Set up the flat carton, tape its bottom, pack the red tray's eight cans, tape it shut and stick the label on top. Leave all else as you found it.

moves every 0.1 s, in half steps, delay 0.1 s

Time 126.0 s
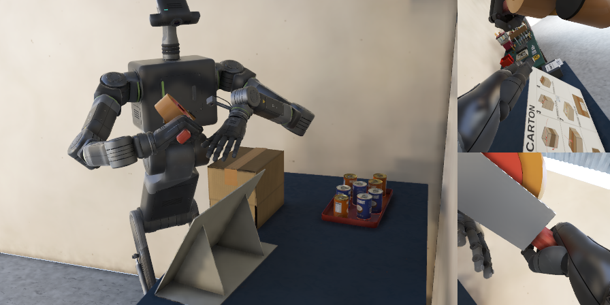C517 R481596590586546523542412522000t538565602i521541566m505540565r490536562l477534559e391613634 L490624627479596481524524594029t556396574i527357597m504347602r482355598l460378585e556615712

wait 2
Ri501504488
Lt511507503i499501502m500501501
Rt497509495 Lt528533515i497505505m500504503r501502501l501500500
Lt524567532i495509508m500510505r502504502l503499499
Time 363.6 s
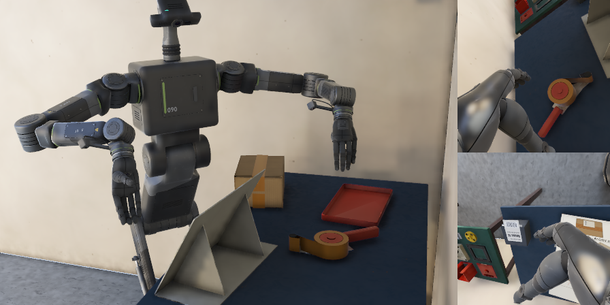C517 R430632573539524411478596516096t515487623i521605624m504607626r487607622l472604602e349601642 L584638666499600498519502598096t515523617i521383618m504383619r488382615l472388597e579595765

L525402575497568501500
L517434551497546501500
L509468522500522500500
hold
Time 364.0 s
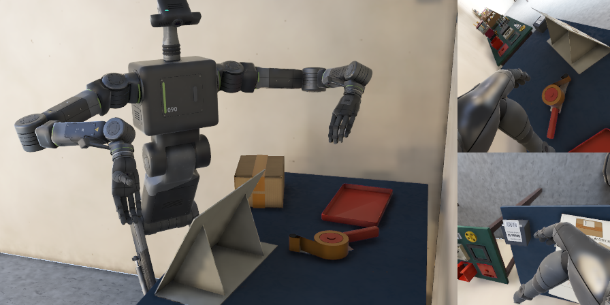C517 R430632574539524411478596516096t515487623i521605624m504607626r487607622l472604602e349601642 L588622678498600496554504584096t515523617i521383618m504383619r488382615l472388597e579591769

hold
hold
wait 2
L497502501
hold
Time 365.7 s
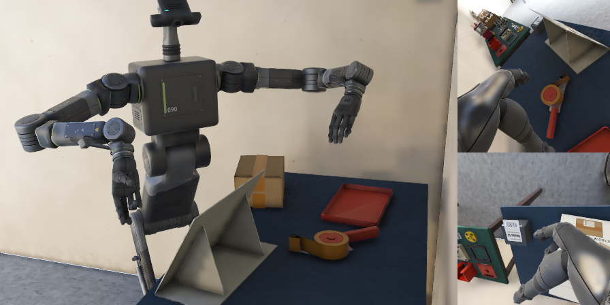C517 R430632573539524411478596516096t515487623i523605624m506607626r489546597l477555602e349601642 L588623678498600497555503583096t515523617i521383618m504383619r488382615l472388597e579591768

Rl500500480
Rr501499496
Rr500500498l500501497 B500498501
B498492505
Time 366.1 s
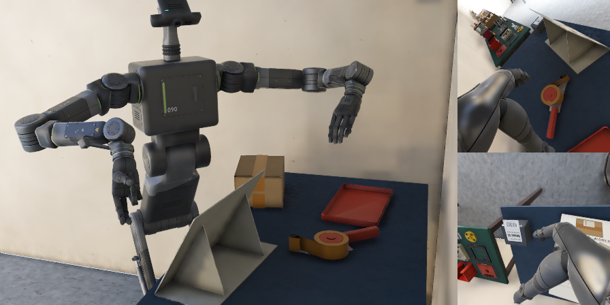C517 R430632573539524411478596516096t515487623i524605624m506607626r490540567l478539561e349601642 L588623678498600497555503583096t515523617i521383618m504383619r488382615l472388597e579591768

B496481512
B495468519
B493458524
B492449529
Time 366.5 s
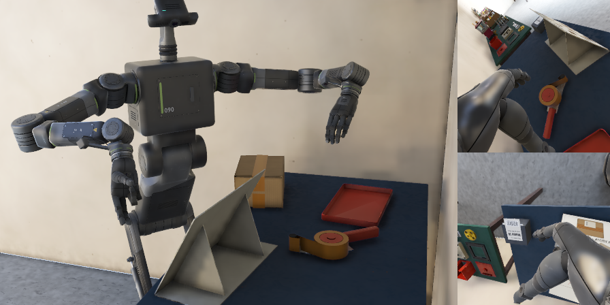C517 R429632571542524412477596515096t515487623i524605625m506607626r490540566l478539560e345601637 L584623681498600497552504585096t515523617i521383618m504383619r488382615l472388597e571591770

B491443533
B491438536
B490437537
B490438537
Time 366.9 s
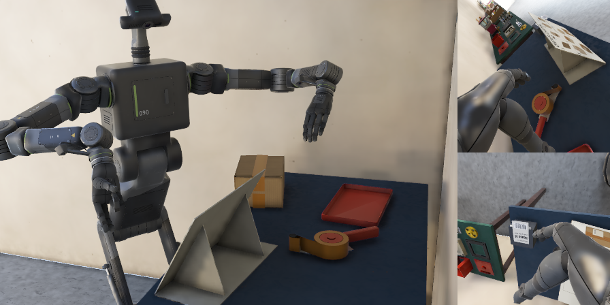C517 R420632562550524417476596513096t515487623i524605625m506607626r490540566l478539560e332601620 L564622685499600497544503590096t515523617i521383618m504383619r488382615l472388597e544591773

B491443534
B492448531
B493456526
B494465521
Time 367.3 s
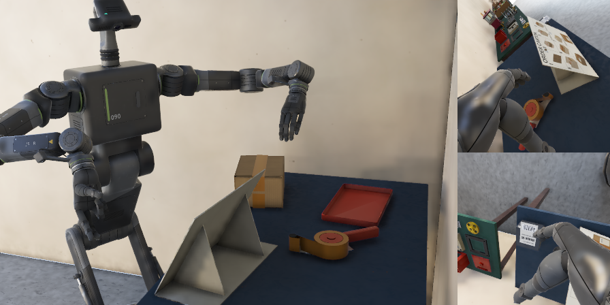C517 R414632552558523422475596510096t515487623i524605625m506607626r490540566l478539560e321601600 L544622689499600497535503594096t515523617i521383618m504383619r488382615l472388597e516591775

B496476514
B498487508
hold
hold
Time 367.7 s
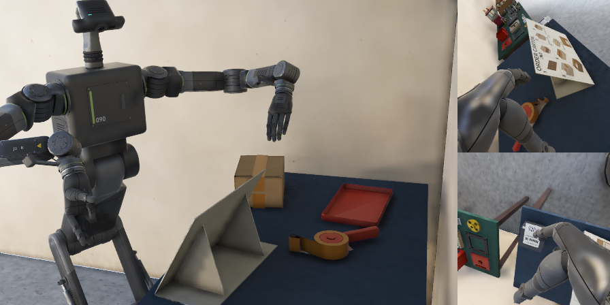C517 R411632547562524425474596509096t515487623i524605625m506607626r490540566l478539560e316601591 L535622690499600497530503595096t515523617i521383618m504383619r488382615l472388597e503591775

hold
hold
hold
hold
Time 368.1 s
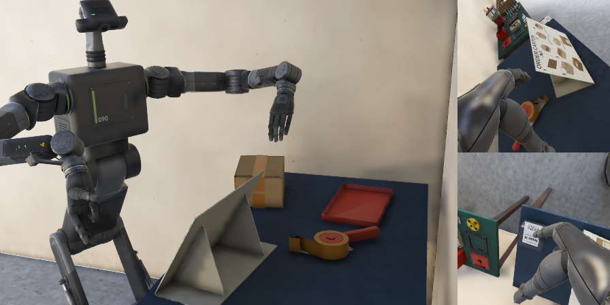C517 R413632548562524425474596509096t515487623i524605625m506607626r490540566l478539560e316601591 L537623691499600497530503595096t515523617i521383618m504383619r488382615l472388597e503591775

hold
hold
hold
R501550499t500503501i500496501m500496500
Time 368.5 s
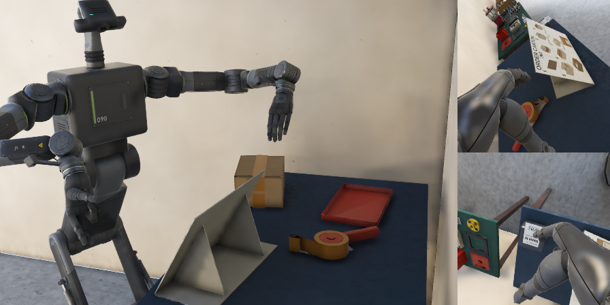C517 R412632547562524425474596509096t515487623i524605625m506607626r490540566l478539560e316601591 L536623691499600497530503595096t515523617i521383618m504383619r488382615l472388597e503591775

R504602496t500509502i500491501m500491500
R507634493t500512501i500489500m500489499
R508632488500502500500t500511500i500492499m500489500
R509632487t500510500i500492499m500488500
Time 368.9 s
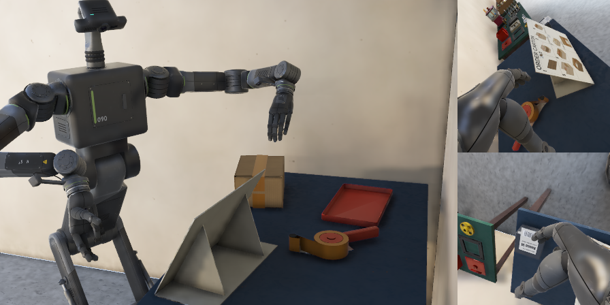C517 R413648546562524425474596509085t515496625i524595626m506598625r490540566l478539560e317607592 L536623691499600497530503595096t515523617i521383618m504383619r488382615l472388597e503591775

R512632484t500511500i500489500m500488500
R513630482t500513500i500488500m500488500
R513624482t500511500i500488500m500488500
R508578488t500510500i500488500m500488500
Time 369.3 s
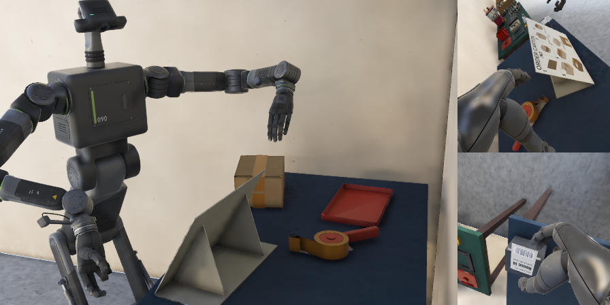C517 R416675543561524424474596509057t515510625i524582625m506583625r490540566l478539560e324618595 L536623691499600497530503595096t515523617i521383618m504383619r488382615l472388597e503591775

R503532494t500509500i500489500m500489500
Rt500510500i500495500m500495500
R497498503t500503500i500497500m500496500
Rt500504500
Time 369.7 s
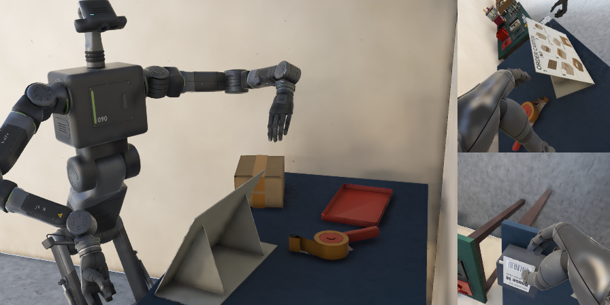C517 R417685541561524424474596509032t515522625i524569625m506569625r490540566l478539560e328623596 L536623691499600497530503595096t515523617i521383618m504383619r488382615l472388597e503591775

Rt500502499i500497499l501500500
R504500493t500502500i500499500
R512504481t500501500
R521506474
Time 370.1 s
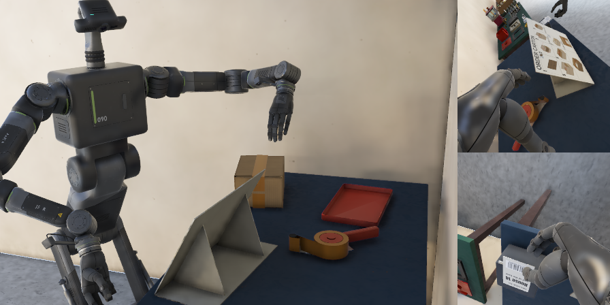C517 R417685541561524424474596509026t515526624i524567625m506567625r490540566l479539560e328623596 L536623691499600497530503595096t515523617i521383618m504383619r488382615l472388597e503591775

R526508469500498500500
R526508469
R523508469
R517504475
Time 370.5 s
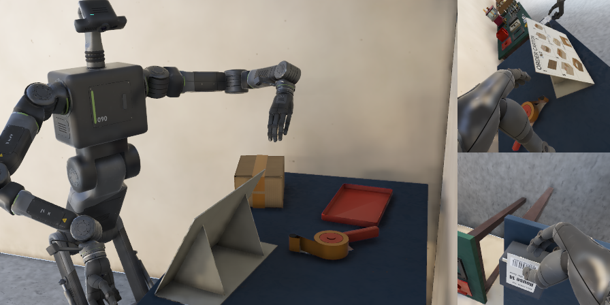C517 R422687535562524425474596509026t515526624i524567625m506567625r490540566l479539560e334624595 L536623691499600497530503595096t515523617i521383618m504383619r488382615l472388597e503591775

hold
hold
R497498500
hold
Rt500503500i500497500m500497500
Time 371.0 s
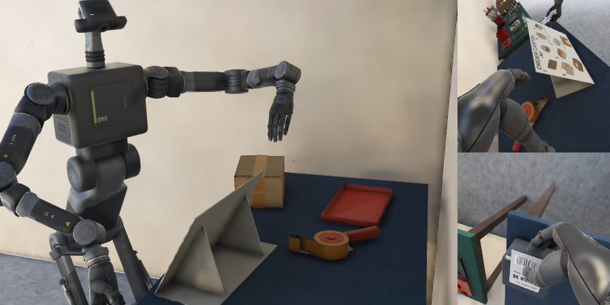C517 R424688532562524425474596509026t515526624i524567625m506567625r490540566l479539560e338624595 L536623691499600497530503595096t515523617i521383618m504383619r488382615l472388597e503591775

Rt500505500i500495500m500495500
Rt500505500i500495500m500495500
Rt500505500i500494500m500495500
Rt500504500i500494500m500495500
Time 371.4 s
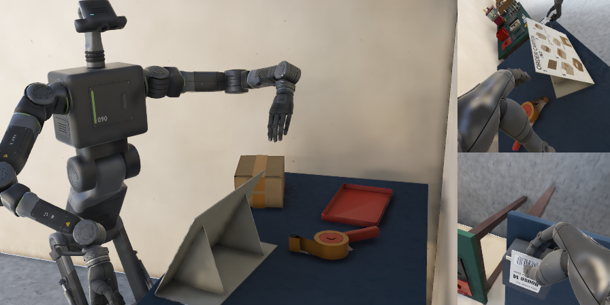C517 R425688532562524425474596509016t515531624i524562626m506562625r490540566l479539560e338624595 L536623691499600497530503595096t515523617i521383618m504383619r488382615l472388597e503591775

Rt500504500i500494500m500495500
Rt500504500i500494500m500495500
Rt500505500i500494500m500495500
Rt500505500i500495500m500495500
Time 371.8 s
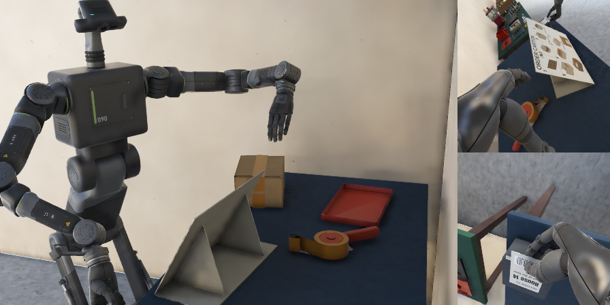C517 R425688532562524425474596509005t515536624i524555626m506556626r490540566l479539560e338624595 L536623691499600497530503595096t515523617i521383618m504383619r488382615l472388597e503591775

Rt500505500m500495500
Rt500502499i500497499m500499499
Rt500508497i499494498m500498498r500500499l500500499
Rt501514495i498492497m500496497r500500497l500500497
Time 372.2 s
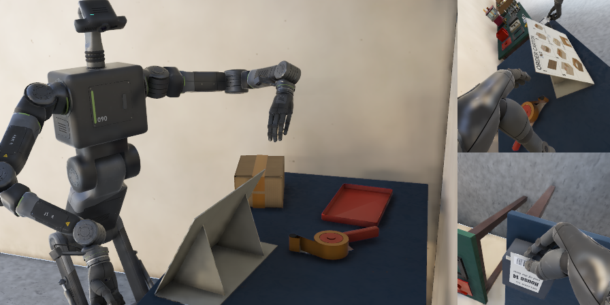C517 R425688532562524425474596509000t515538625i524552626m506552625r490540566l479539560e338624595 L536623691499600497530503595096t515523617i521383618m504383619r488382615l472388597e503591775

Rt502518493i497491496m500494497
R496498502r500500497l501500497
R490496505i497490496m499494497r500500497
R482494508l501501498
